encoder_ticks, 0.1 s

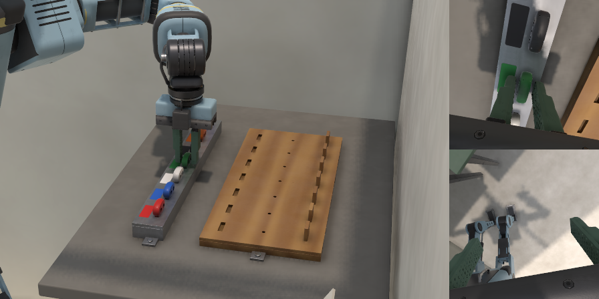R joints 28 127 27 123 -45 89 -138, 331 -320 332, 0 0 -100, 0 -100 0, 110. L joints -36 83 54 133 -99 85 -19, 319 424 50, 0 0 -100, 84 55 0, 22. Torso joints 399. Base. Camera 1327 -462 720, -64 63 -44, 70 72 1
2372,3494,2356,3451,1541,3064,476,110,1642,2992,2660,3561,924,3020,1828,22,399,0,0,2048

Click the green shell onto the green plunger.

2371,3494,2356,3451,1541,3064,476,110,1642,2992,2659,3561,923,3018,1828,28,399,0,0,2048
